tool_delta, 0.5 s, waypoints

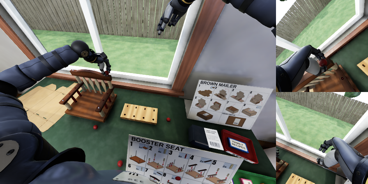R 105 127 511, -38 92 10, 18 -3 98, 26, tips 15 26 124, 24 67 125, 6 67 125, -10 40 66, -21 39 60. L -212 376 524, 0 100 0, -31 0 -95, 22, tips 14 -26 124, 24 -63 125, 6 -65 125, -10 -43 56, -22 -42 51. Base. Head 17 47. Camera 679, 0 74 68, 100 0 0

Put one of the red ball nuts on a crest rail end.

R500500500t500499500i500500500m500500500r500500500l500500500 L500500508500500500485t501486496i499506498m500508497r500501500l500500500 B500500500 E501500
